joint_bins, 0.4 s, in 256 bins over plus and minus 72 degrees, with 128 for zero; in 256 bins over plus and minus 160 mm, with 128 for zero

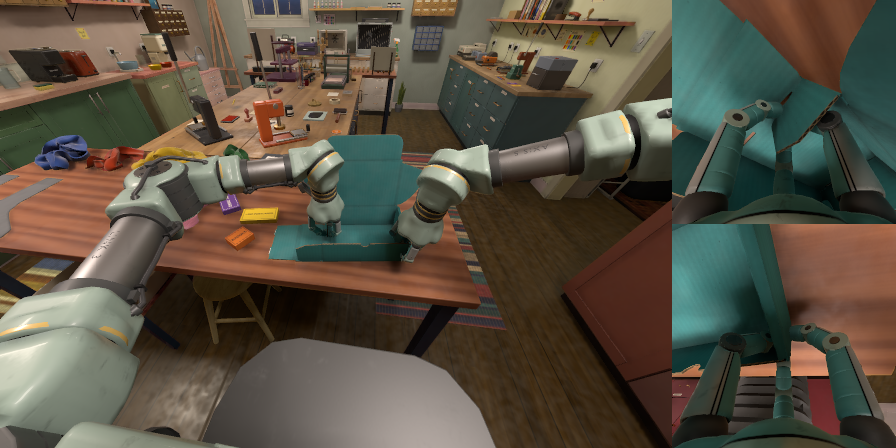R joints 118 26 -126 110 -98 64 5, 490 -107 40, 15 8 -99, -57 -81 -15, 5, tips 0 -8 143, 12 7 145, -8 4 144. L joints 89 26 -88 94 -133 105 27, 555 99 16, 17 -1 -99, 98 -15 17, 0, tips 0 6 146, 9 -4 145, -4 -2 145. Torso joints 290. Base. Camera 106 11 471, 73 11 -68, 14 -99 0

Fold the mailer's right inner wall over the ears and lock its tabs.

128 128 128 129 128 128 129 29 128 127 128 128 128 128 129 129 128 129 128 128 129 129 129 128 33 128 154 140 155 112 147 100 112 146 128 128 128 128
